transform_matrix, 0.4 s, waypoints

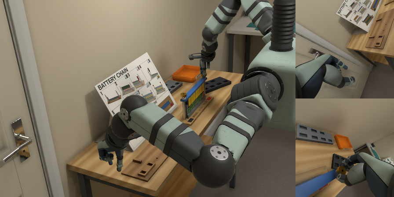R 476 -437 939, 0 0 -100, 49 -87 0, 20, tips 14 24 104, 20 56 105, 4 57 105, -9 36 46. L 413 419 993, -1 0 -100, -94 35 1, 16, tips 13 -19 105, 13 -60 105, 5 -36 62, -9 -34 55. Base. Camera -142 1116 1623, 47 -77 -43, -87 -49 -7
right matrix: 0.872 0.490 0.003 0.476 0.490 -0.872 0.001 -0.437 0.003 0.001 -1.000 0.939; gripper: 0.020; thumb: 0.014 0.024 0.104; index: 0.020 0.056 0.105; middle: 0.004 0.057 0.105; ring: -0.009 0.036 0.046
left matrix: -0.350 -0.937 -0.005 0.413 -0.937 0.350 0.003 0.419 -0.001 0.006 -1.000 0.993; gripper: 0.016; thumb: 0.013 -0.019 0.105; index: 0.013 -0.060 0.105; middle: 0.005 -0.036 0.062; ring: -0.009 -0.034 0.055
base: 0.000 0.000 0.000

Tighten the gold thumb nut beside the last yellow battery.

right matrix: 0.936 -0.351 0.000 0.476 -0.351 -0.936 -0.004 -0.437 0.002 0.003 -1.000 0.939; gripper: 0.005; thumb: 0.014 0.035 0.101; index: 0.019 0.049 0.103; middle: 0.004 0.049 0.102; ring: -0.009 0.035 0.047
left matrix: -0.350 -0.937 -0.005 0.412 -0.937 0.350 0.002 0.418 0.000 0.005 -1.000 0.994; gripper: 0.017; index: 0.013 -0.059 0.105; middle: 0.006 -0.037 0.062; ring: -0.009 -0.034 0.054
